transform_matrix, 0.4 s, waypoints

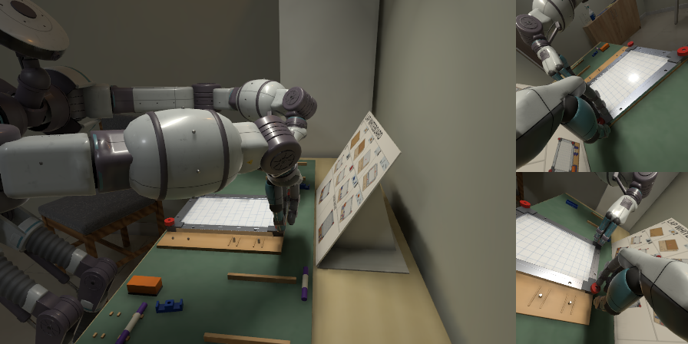R 862 -139 851, 0 2 -100, 22 98 2, 21, tips 21 37 153, 34 81 155, 9 75 153. L 840 90 849, 0 -2 -100, 20 98 -2, 22, tips 21 -37 153, 34 -77 154, 9 -82 155. Base. Camera 933 -870 1242, -16 93 -34, 99 16 -4
right matrix: -0.976 0.219 0.004 0.862 0.219 0.976 0.024 -0.139 0.001 0.024 -1.000 0.851; gripper: 0.021; thumb: 0.021 0.037 0.153; index: 0.034 0.081 0.155; middle: 0.009 0.075 0.153
left matrix: -0.980 0.201 0.001 0.840 0.201 0.979 -0.018 0.090 -0.004 -0.018 -1.000 0.849; gripper: 0.022; thumb: 0.021 -0.037 0.153; index: 0.034 -0.077 0.154; middle: 0.009 -0.082 0.155
base: 0.000 0.000 0.000

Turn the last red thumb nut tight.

right matrix: -0.975 0.222 0.007 0.862 0.222 0.975 0.014 -0.122 -0.003 0.015 -1.000 0.846; gripper: 0.020; index: 0.033 0.077 0.155; middle: 0.009 0.078 0.154
left matrix: -0.979 0.202 -0.005 0.844 0.202 0.979 -0.015 0.075 0.002 -0.016 -1.000 0.846; gripper: 0.021; index: 0.034 -0.079 0.154; middle: 0.009 -0.077 0.154
